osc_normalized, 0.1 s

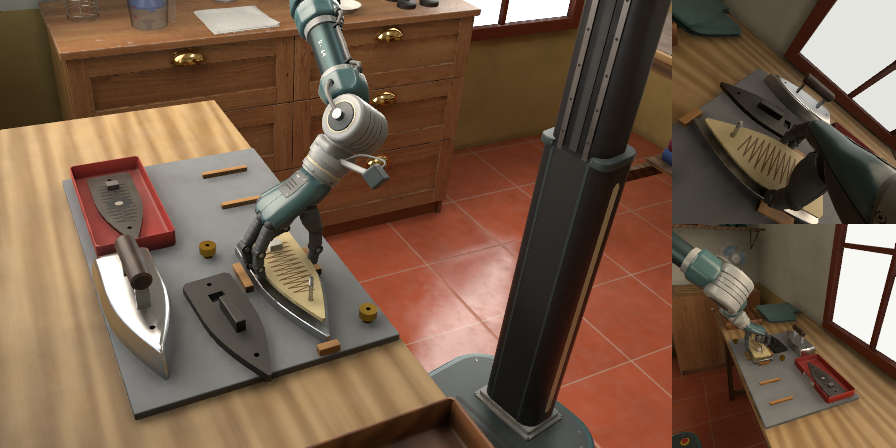R 496 -68 50, 3 2 -100, 98 -18 2, 68, tips 15 5 125, 24 88 125, 7 89 125, -10 42 56, -22 42 51. Base. Camera 946 622 669, -51 -66 -55, -81 59 5

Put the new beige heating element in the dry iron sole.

[0.003, 0.003, -0.008, 0.000, 0.000, 0.000, -0.11, 0.000, 0.000, 0.000, 0.000, 0.000, 0.000, 0.000, 0.000, 0.000, 0.000, 0.000, 0.000, 0.000, 0.000, 0.000, 0.000, 0.000, 0.000]
